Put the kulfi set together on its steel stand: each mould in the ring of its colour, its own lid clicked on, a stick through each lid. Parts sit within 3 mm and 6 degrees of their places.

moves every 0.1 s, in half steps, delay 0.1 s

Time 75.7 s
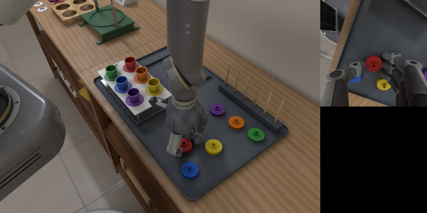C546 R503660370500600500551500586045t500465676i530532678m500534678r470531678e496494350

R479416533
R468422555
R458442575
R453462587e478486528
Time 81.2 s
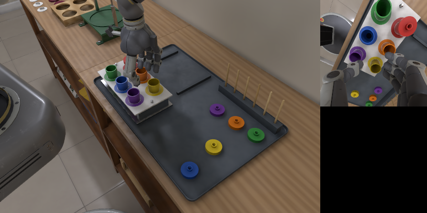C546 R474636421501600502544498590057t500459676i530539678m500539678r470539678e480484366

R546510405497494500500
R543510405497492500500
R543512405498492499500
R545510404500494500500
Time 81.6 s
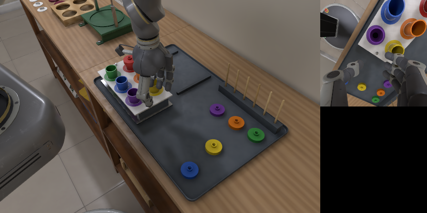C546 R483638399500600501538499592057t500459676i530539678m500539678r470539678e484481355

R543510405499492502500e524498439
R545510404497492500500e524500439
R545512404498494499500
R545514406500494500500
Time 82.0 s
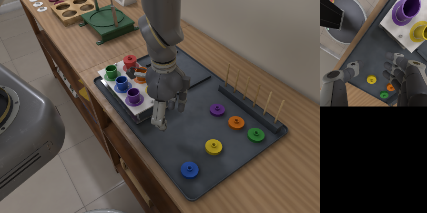C546 R493641378500600500533500594057t500459676i530539678m500539678r470539678e488479342

R542516407499492502500
R544526408497494500500
R539536417498496499500
R526544446e525532490
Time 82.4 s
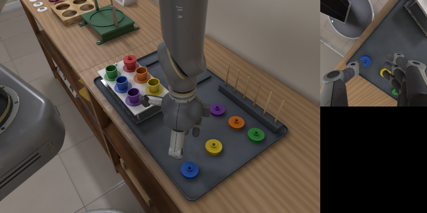C546 R503645357500600500528500596057t500459676i530539678m500539678r470539678e493482329

R512544474
R505526491
R503506500
R500498500
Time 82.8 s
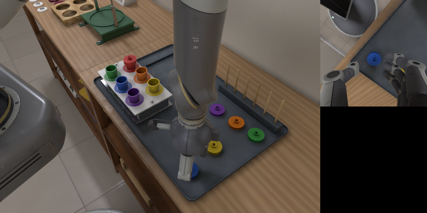C546 R506653349500600500527500596057t500459676i530539678m500539678r470539678e497488329

hold
hold
hold
hold
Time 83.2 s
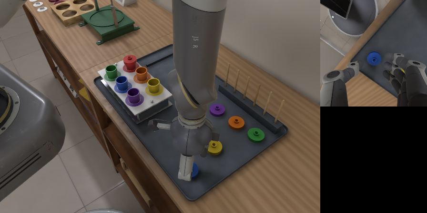C546 R506653349500600500527500596057t500459676i530539678m500539678r470539678e497488329

hold
R500516503
R500532503
R500540503e515532537
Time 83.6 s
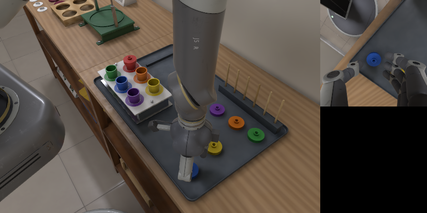C546 R506656349500600500527500596057t500459676i530539678m500539678r470539678e497489331

R499538502e519534512
R500522497e514522499
R501506498e504506498
Re501504498
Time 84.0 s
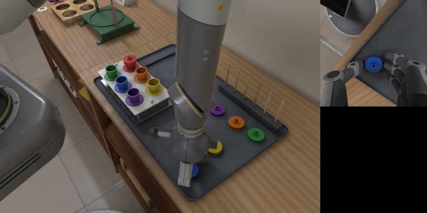C546 R506662349500600500527500596057t500459676i530539678m500539678r470539678e501495336

Ri500501501
Rm500501501
Rt500504501i500497501m500497501r500497501
Rt500505500i500496500m500496500r500496500
Ri500495500m500495500r500495500
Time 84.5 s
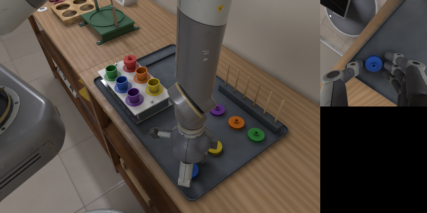C546 R506662349500600500527500596057t500459676i530538678m500539678r470539678e501495336

Rt500505500i500495500m500495500r500495500
Rt500505500i500495500m500495500r500495500
Rt500505500m500495500
Rt500502500i500499500m500499500r500499500
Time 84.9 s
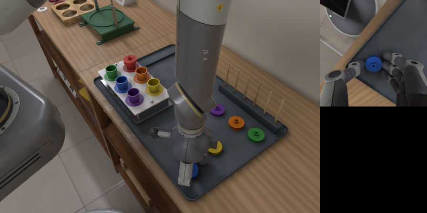C546 R506662349500600500527500596048t500463676i530534678m500534678r470533678e501495336

Rt500504499i500499500m500498500r500499500
R502502501t500504499e503502497
R502494501t500505499i500499500r500499500e499496492
R499484504i500498500r500499500e494486489
R490460518m500497499e480466493
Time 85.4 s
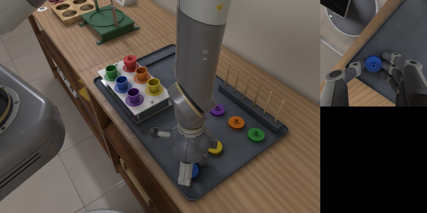C546 R506661349500600500527500596045t500465676i530532678m500533678r470531678e501494335

R478442534m500496499r500499500e469450496
R461444554500506500500m500495499r500499500
R451458568500514500500
R446468577500516500500r500499500
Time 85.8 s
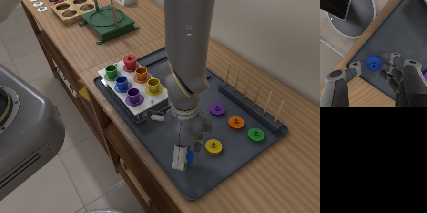C546 R501651356501600500529500596044t500466676i530530678m500533678r470530678e494485336

R444474579500516500500
R444478579502518501500
R444480579502518501500e474490539
R444480579500518500500e474492539
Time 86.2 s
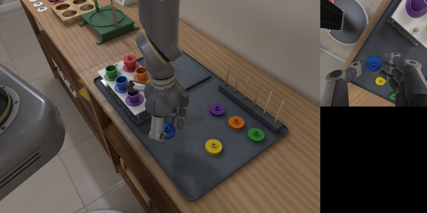C546 R490644374501600500542499591044t500466676i530530678m500533678r470529678e486480348

R443478580500518500500
R443478580502516501500
R444480579503516500500
R446480580503518500500
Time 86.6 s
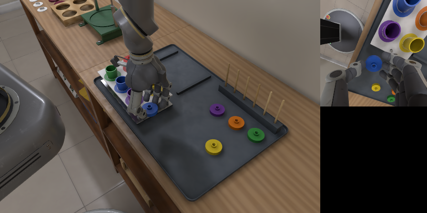C546 R477640392501600500554499584044t500466676i530530678m500533678r470529678e480478357

R444480582502518501500
R443480580502516501500e478504534
R444482579502516501500e477506536
R446488580503514500500e474512541
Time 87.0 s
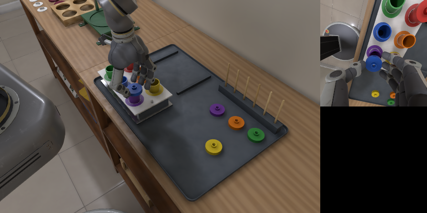C546 R465635410501600501565499576044t500466676i530530678m500533678r470529678e473478366

R447496576501512498500e476518545
R462512555e484522542
R479524530502502501500
R494518510
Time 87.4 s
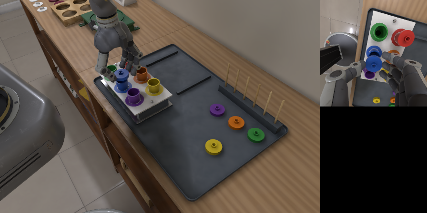C546 R454635426502600501571498570044t500466676i530530678m500533678r470529678e469481375

hold
hold
hold
hold
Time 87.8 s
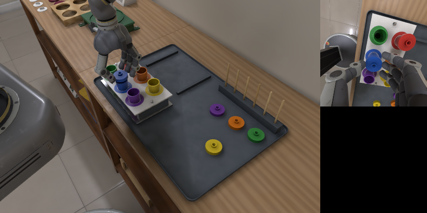C546 R453637427501600502571498570044t500466676i530530678m500533678r470529678e468483378

hold
R500500500
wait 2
R500512500498500499500
R500522500
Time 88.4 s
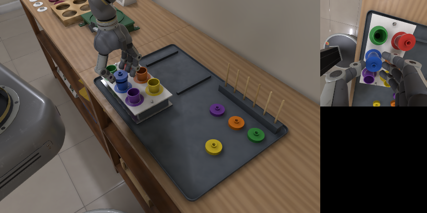C546 R453637427501600502571498570044t500466676i530530678m500533678r470529678e468483378

R499524502
R500518500
R501508498
R500502500
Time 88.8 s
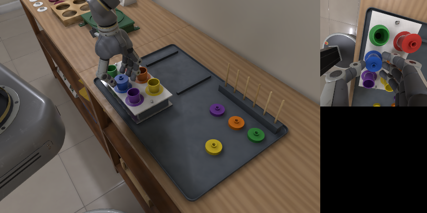C546 R453642427502600501571498570044t500466675i530530678m500533678r470529678e468486381

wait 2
Rt500502500m500496499
Rt500501500m500499500
Rt500499500i500501500m500501500r500501500
Rt500498500i500503500m500502500r500503500
Rt500496500i500504500m500504500r500504500
Rt500496500i500504500m500504500r500504500
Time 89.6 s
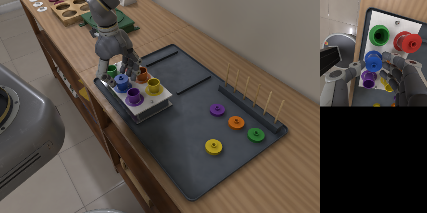C546 R453642427502600501571498570047t500464676i530532678m500535678r470531678e468486381

Ri500504500r500504500
Ri500503500m500501500r500504500
hold
Rm500499500r500502500
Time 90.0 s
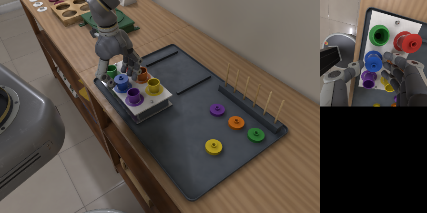C546 R453642427502600501571498570053t500461676i530536678m500538678r470535678e468486381

Ri500501500
Rr500501500
hold
R500498500t500497500i500503500m500502500r500503500
R500486500
R507472498
R538468490
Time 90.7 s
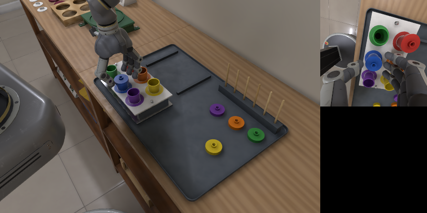C546 R453640427502600501571498570056t500459676i530539678m500538678r470539678e468486380

R570474481500502500500
R593490476499506502500
R603508473499508502500e557516457
R603518473500508500500e557524459
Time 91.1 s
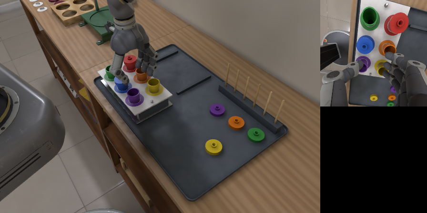C546 R466636424502600501573498569057t500459676i530539678m500539678r470539678e474483371

R602522475500506500500
R600522474500506500500
R602522472500508500500
R602522472500508500500
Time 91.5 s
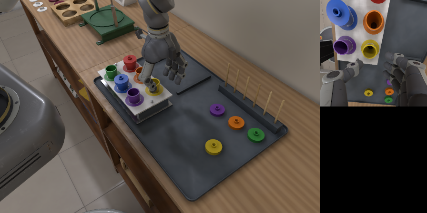C546 R492641417501600501577499564057t500459676i530539678m500539678r470539678e486489363

R600522474500508500500
R602520475500508500500e543540463
R602522475500508500500e543544463
R600524474500506500500e538546469
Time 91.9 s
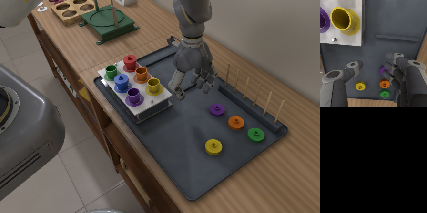C546 R515646411500600500581500559057t500459676i530539678m500539678r470539678e496497354

R593526476500506500500e532546475
R571528483e524542484
R545528489e517534493
R518518495e508518499
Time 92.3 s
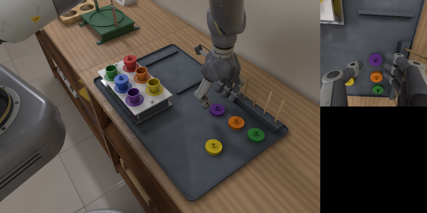C546 R533652406499600500583501556057t500459676i530539678m500539678r470539678e504507348

R504506498e502504501
Re497498503
hold
hold
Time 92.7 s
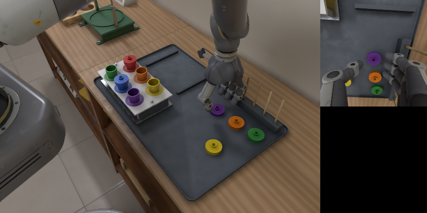C546 R534653405500600500583500556057t500459676i530539678m500539678r470539678e505510348

hold
hold
R499522502
R500542503
R502542501
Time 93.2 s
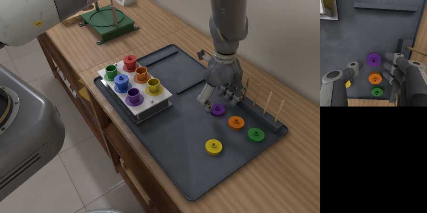C546 R534657405500600500583500556057t500458676i530539678m500539678r470539678e505511349

R500530500
R497514500
R500504500
hold
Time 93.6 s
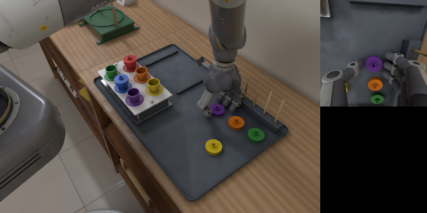C546 R534662406500600500583500556057t500458676i530539678m500539678r470539678e506516351

Rm500501500
Rt500504500i500496500m500496500r500496500
Ri500495500m500495500
Rt500505500r500495500
Rt500505500i500495500m500495500r500495500
Rt500505500i500495500m500495500
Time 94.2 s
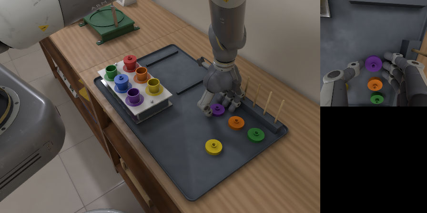C546 R534662406500600500583500556051t500461676i530536678m500535678r470536678e506516351

Rt500505500r500496500
Rt500501500i500501500m500500501r500500501
Rt500503499i500500499m500499500r500499500
R500502500
R500496500t500504499i500498500m500497499r500499499
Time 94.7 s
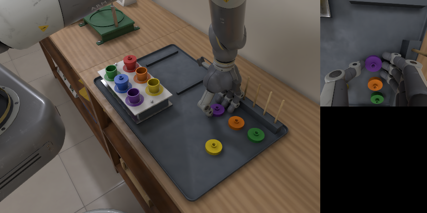C546 R534662406500600500583500556046t500464676i530532678m500533678r470532678e506516350

R497484500r500499500
R486456501e492466491
R469436502e484444488
R446436503e474434496
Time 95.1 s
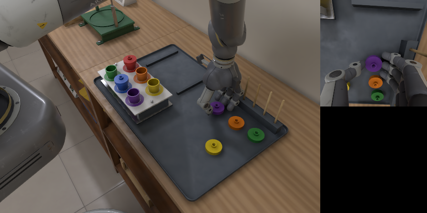C546 R533657406500600500583500556045t500465675i530531678m500533678r470531678e505512349

R425448503500498500500e469436505
R411460507500496500500m500496500e464442514
R407468506500496500500e462448520
R405474505500496500500e462456522
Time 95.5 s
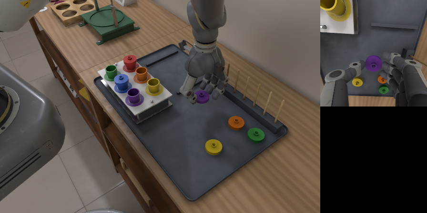C546 R517645407501600501582499558045t500465675i530530678m500533678r470531678e498497350

R404478506500496500500e462460525
R404480506499496502500
R406480508499496502500
R404482506500496500500
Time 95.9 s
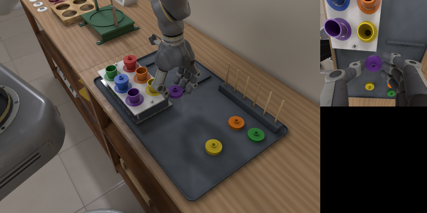C546 R496640408501600501580498560045t500465675i530530678m500533679r470531678e488487356

R404482506500496500500
R405482505500496500500
R411488504500496500500
R432500504e470492525
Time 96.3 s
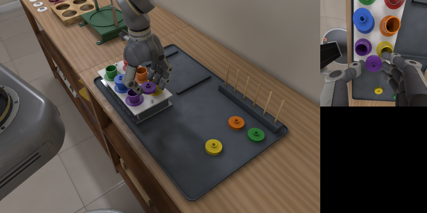C546 R475636410502600501578498563045t500465675i530530678m500533679r470531678e476479364

R458510503e487504521
R483510501e495506512
R496504499
hold
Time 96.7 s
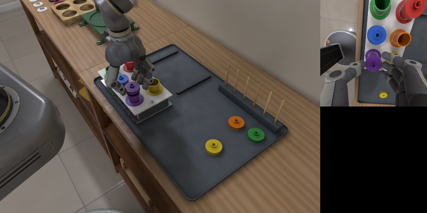C546 R464637411502600501577498563045t500465675i530530678m500533679r470531678e471478369

R500500500
hold
hold
hold
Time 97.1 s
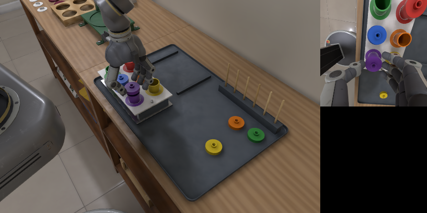C546 R464637411502600501577498563045t500465675i530530678m500533679r470531678e471478369

R501512498
R501522498
R502524501
R502518501501500498500
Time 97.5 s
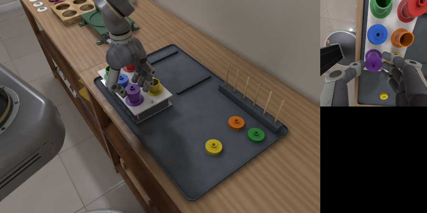C546 R464639410502600501577498563045t500465675i530530678m500533679r470531678e471480371

R500510500
hold
hold
Rt500501500m500498499
